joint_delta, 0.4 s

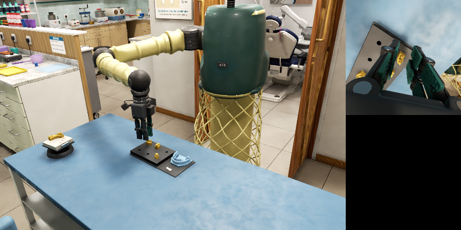R joints 81 46 96 103 84 91 -33, 748 -195 66, 0 1 -100, -100 1 0, 25. Torso joints 680. Camera 1625 325 611, -83 -37 -42, -39 92 -4

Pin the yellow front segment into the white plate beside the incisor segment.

R496500496498496494501501
